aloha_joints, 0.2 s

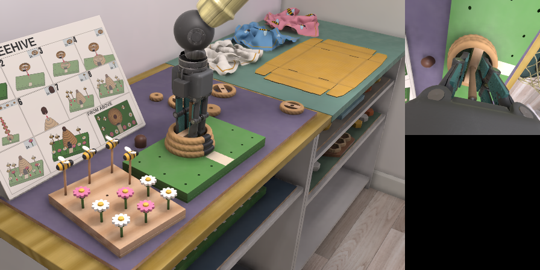R joints 142 18 14 108 -35 -42 -46, 716 -230 846, 0 0 -100, -96 28 1, 25. Torso joints 494. Camera 350 752 1414, 28 -83 -49, -94 -35 5
[2.482, 0.318, 0.248, 1.886, -0.610, -0.741, -0.794, 0.22, 0.494]

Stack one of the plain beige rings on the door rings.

[2.498, 0.322, 0.252, 1.885, -0.605, -0.759, -0.799, 0.22, 0.494]
